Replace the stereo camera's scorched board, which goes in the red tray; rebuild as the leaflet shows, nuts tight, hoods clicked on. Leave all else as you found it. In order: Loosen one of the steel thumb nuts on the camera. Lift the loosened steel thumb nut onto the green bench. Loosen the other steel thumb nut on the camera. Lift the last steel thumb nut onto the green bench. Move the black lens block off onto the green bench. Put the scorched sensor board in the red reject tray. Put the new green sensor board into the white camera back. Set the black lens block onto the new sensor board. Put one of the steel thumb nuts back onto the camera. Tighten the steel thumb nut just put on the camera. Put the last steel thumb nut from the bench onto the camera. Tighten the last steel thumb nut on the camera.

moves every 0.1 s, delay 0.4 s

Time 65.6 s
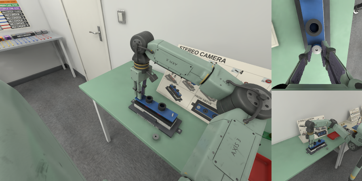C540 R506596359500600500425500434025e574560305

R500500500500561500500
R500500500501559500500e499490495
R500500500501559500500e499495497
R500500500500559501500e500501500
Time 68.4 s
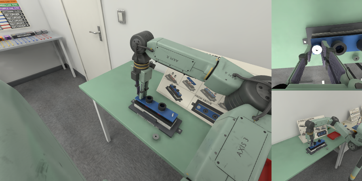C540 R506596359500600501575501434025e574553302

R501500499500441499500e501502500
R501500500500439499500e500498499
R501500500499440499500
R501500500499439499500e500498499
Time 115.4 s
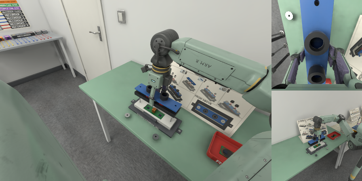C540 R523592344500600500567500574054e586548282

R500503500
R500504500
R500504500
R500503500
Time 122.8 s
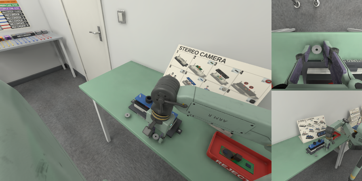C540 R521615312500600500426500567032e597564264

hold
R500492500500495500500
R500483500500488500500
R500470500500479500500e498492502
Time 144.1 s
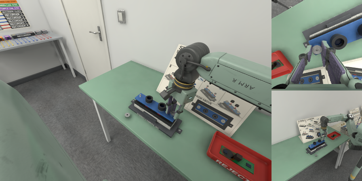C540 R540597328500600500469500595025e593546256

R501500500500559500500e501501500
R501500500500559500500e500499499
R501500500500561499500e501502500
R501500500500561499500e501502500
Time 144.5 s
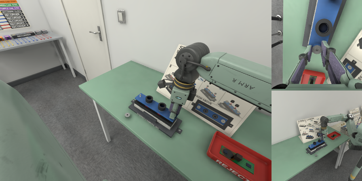C540 R540597328500600500556500583025e593546256

R501500500500560500500e499498499
R501500499500560500500e500499499
R501500499500560500500e501502500
R501500499500560500500e500500499
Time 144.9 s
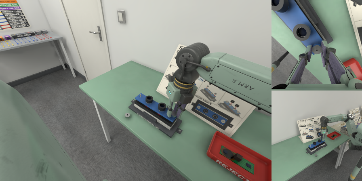C540 R540597328500600500600500508025e594547256

R501500499500560500500e500500499
R501500499500561500500e499498499
R501500499500560500500e498494497
R501500499500561500500e498495498
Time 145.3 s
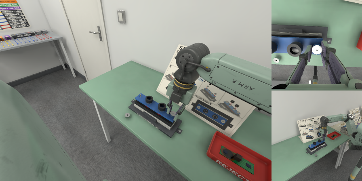C540 R540597328500600500561500421025e594547256

R501500499500556500500e497493497
R501500498500536500500
hold
R500500499499502500500
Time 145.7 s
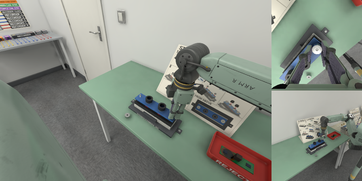C540 R540597328500600500487500401025e593546255

hold
hold
R500499499499474500510
R500499499499449500507e510527511
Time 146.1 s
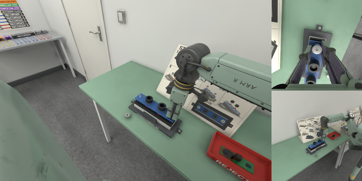C540 R540597328500600501446500416025e592544254

R500500499500441500500
R500501499500441500500
R500500500500441499500e503513508
R500500500500440499500e499498501
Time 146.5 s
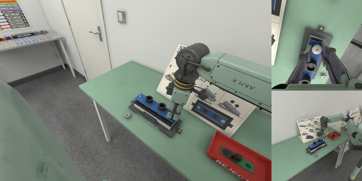C540 R540597328500600500470500405028e593545255

R500500500500439500500e499499501
R500500500500441500500e500502501
R500500501500440500500e499497499
R500500500500439500500e500501501
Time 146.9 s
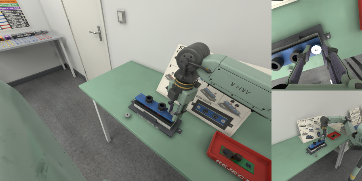C540 R541597328500600500555500417032e596556259

R500500500500440500500e500501501
R500500500500440500500e500498499
R500500499500440500500e499499500
R500500500500440500500e500499499
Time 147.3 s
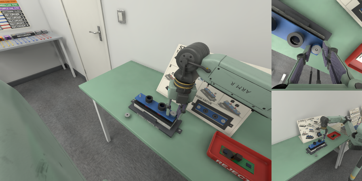C540 R540597328500600500600500491032e596555259

R500500500500440500500e500500500
R500500500500441500500e500502502
R500500500500439500500e500499499
R500500500500440500500e500501501
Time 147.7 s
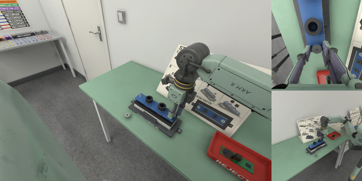C540 R540597328500600500569500573032e596555259

R500500500500441499500e500502502
R500500500500440500500e499498500
R500500500500441500500e499496498
R500500500500441500500e500501501
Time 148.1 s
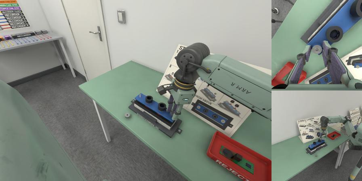C540 R540597328500600500486500599032e596555259

R500500500500440500500e500500500
R500500500500449500485e500501501
R500500500500490500500
R500500500500535500500
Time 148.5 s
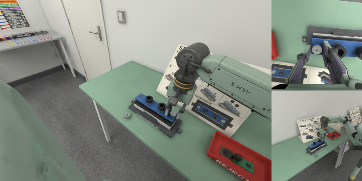C540 R540597328500600500414500551032e596555259

R501500500500555500500e491471487
R501500500500560500500e494482492
R501500500500561500500e497493497
R501500500500560500500e498495498
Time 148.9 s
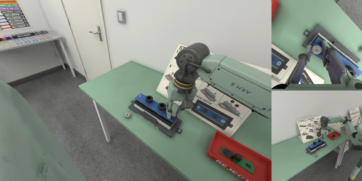C540 R540597328500600500401500515025e596555259

R501500500500560499500e499497499
R501500500500560500500e499498499
R501500500500561500500e499497499
R501500499500560500500e501501500
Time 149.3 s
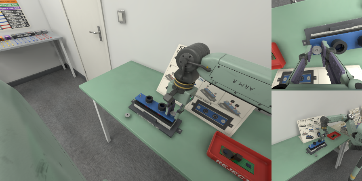C540 R540597328500600500459500591024e593547256

R501500499500560500500e501502500
R501500499500560500500e499498499
R501500499500560500500e500500499
R501500499500559500500e501503500
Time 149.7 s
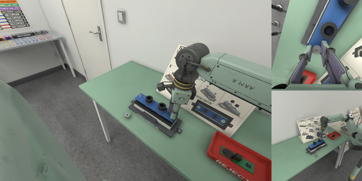C540 R540597328500600500536500593024e593546255

R501500499500561500500e500500499
R501500498500561500500e500500499
R501500498500560500500e501502500
R500500498500560500500e500500499
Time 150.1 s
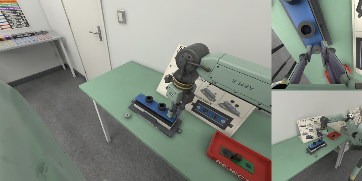C540 R540597328500600500595500532024e593546256

R500500499500560500500e499498499
R500500499500560500500e501502500
R500500499500560500500e501502500
R500500499500559501500e499497498
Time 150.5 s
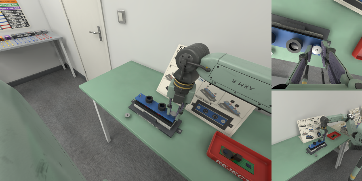C540 R540597328500600500583500445024e593547256

R500500499500560501500e498494496
R500500499500557500500e498493496
R500500499500538500500
R499500500
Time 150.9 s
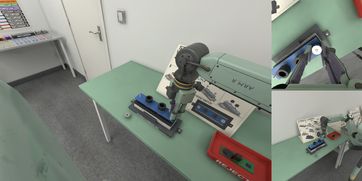C540 R540597328500600500509500400024e593546256

hold
hold
R500500499500507500500
R500500499500512500500
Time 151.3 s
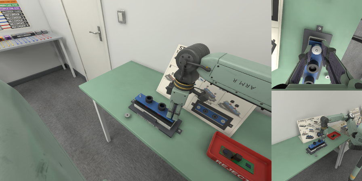C540 R541597328500600500448500414025e592544254

R500500499499509500500e499498499
hold
hold
hold
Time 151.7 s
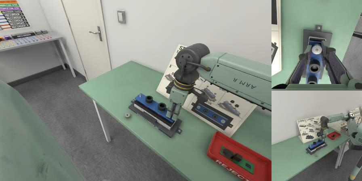C540 R540597328500600501441500419024e592543254

R500500500500500500500
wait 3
R500500500500500500510
R500500500500500500509
hold
hold
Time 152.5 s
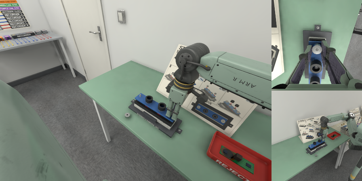C540 R540597329500600500437500422024e592542254

hold
hold
R500492499500489500500
R499483499500475500500
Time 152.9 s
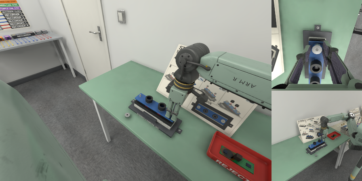C540 R540597328500600500437500422033e592542254

R493477501500462500500
R485477503499453500500e502513525
R476485506499448499500e500516535
R469495508500447500509e496516540
R465499508500447500500e493516543
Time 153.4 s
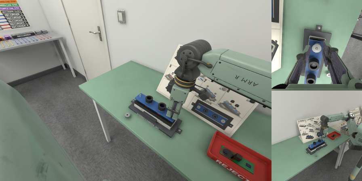C540 R540594328500600500452500413033e592543254

R465500508500447500500e489506537
R465500508500447500500e486499532
R465500508500446500500e485504535
R465500508500447500500e483500532
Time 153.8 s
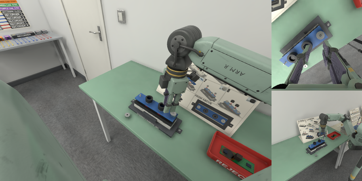C540 R531587331500600500525500403033e592549268

R466501508500447500500e482500530
R465500508500447501500e480504532
R465501508500447501500e479500528
R467506508500447500500e479504528
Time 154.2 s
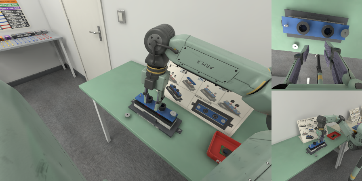C540 R515587334500600500587500452042e586551285

R469511507500446500500e481503523
R477521505500446501500e488511518
R487528503501448501500e496511509
R495527501500457501500e501512504
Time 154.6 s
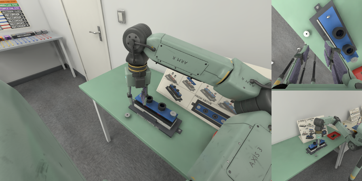C540 R500587338500600500596500529042e577551298

R499520500500469500500
R500511500500483500500
hold
R500500500
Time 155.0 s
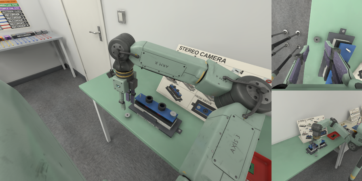C540 R490597340500600500538500592042e571556306

hold
R500501500
R500507500
R500515500
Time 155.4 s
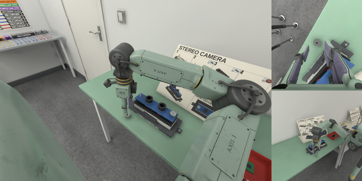C540 R489601340500600500517500599042e571559307

R500524501
R500530501
R501524500501500500500
R500514500
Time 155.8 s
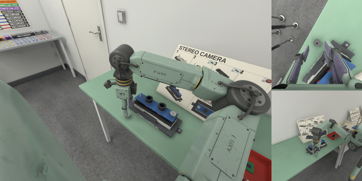C540 R489603340500600500518500598042e571559307

R500506499
R500502500
hold
R500500500500500500479
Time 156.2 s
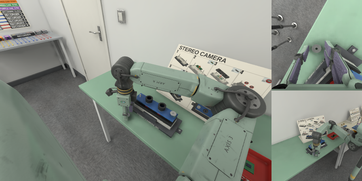C540 R490614340500600500517500598042e573564308

hold
hold
hold
hold
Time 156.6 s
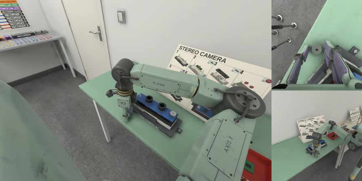C540 R490615340500600500518500598042e573565308

hold
hold
hold
R500492500500489500500
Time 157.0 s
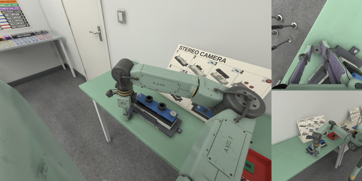C540 R490615340500600500518500598025e573565308

R500482500500476500500
R500472500500462500500e498483497
R500466500500452500500e496479497
R500462500500447500500e495477496
R501463501499447500500e495483498
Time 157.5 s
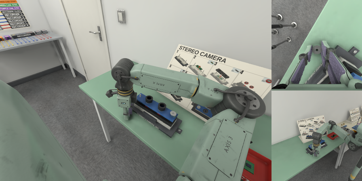C540 R490614340500600500511500599025e573565308

R505465506499447499500e495484498
R510469511500447499500e497485496
R516478518500448500500e500492496
R520488523500449500500
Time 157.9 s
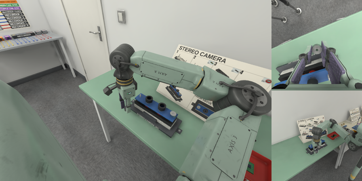C540 R490600340500600501448499585025e572557306

R523495527500448500500
R523499527501449499500e503507500
R520504523501460499500e504491492
R517507519501473499500e505492492
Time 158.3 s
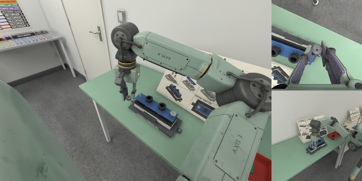C540 R494586345500600500403500524025e571552305

R511511512501485500500e504501497
R505515506
R501511501
hold
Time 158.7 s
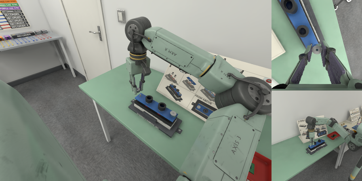C540 R503585356500600500411500454025e572555305

hold
hold
R500501500500498500500
R500502499500492500500
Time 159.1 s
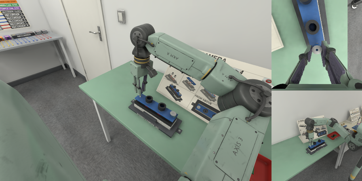C540 R506591359500600500418500443025e573556304

R500503499500489500500
R500504500
R500504500
R500504500
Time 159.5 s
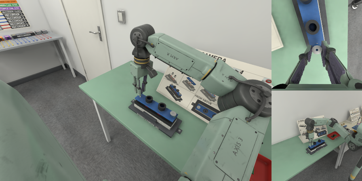C540 R506591359500600501420500441025e573557304

R500505500
R500505500
R500504500
R500504500
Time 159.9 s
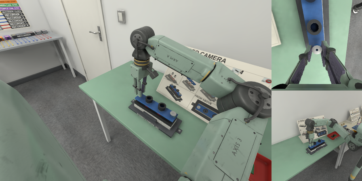C540 R506593359500600501425500434025e574558305

R500505500
R500505500
R500504500
hold
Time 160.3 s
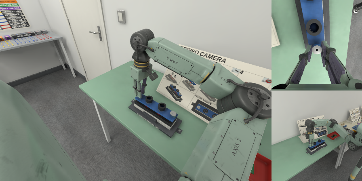C540 R506595359500600501425500434025e574559305

hold
R500500500
hold
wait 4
R500500500500524500500
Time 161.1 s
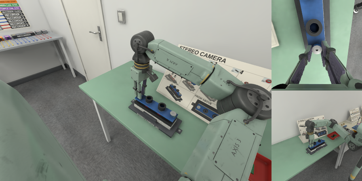C540 R506596359499600500425500434025e574560305

R500500500500549500500
R500500500500558500500
R500500500500558500500
R500500500500559500500
R500500500500560500500
R500500500500559500500
